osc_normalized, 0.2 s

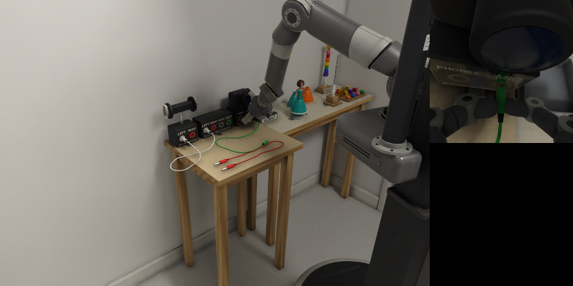R 763 176 33, 69 1 -73, 32 -90 29, 4, tips 0 -15 156, 30 107 171, 0 12 158, -30 106 171. Camera -628 768 703, 85 -24 -47, -29 -96 -4

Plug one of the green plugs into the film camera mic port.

[0.030, 0.010, -0.001, 0.000, 0.000, 0.000, 1.00, 0.000, 0.000, 0.000, 0.000, -0.006, 0.003, 0.000, 0.000, 0.000, 0.000, 0.000, 0.000]
